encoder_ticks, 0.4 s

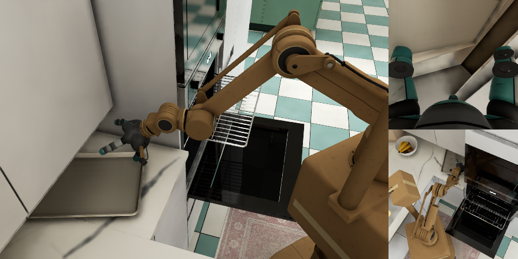R joints -52 62 139 1 38 -1, 529 644 100, 47 63 -62, 37 49 79, 133, tips 0 -80 120, 70 40 120, -70 40 120. Torso joints 192. Camera -274 791 874, 65 -35 -68, -47 -88 0
1456,2749,3626,2061,2481,2033,133,0,-80,120,70,40,120,-70,40,120,192

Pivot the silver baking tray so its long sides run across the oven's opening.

1457,2764,3635,2062,2482,2032,133,0,-80,120,70,40,120,-70,40,120,192
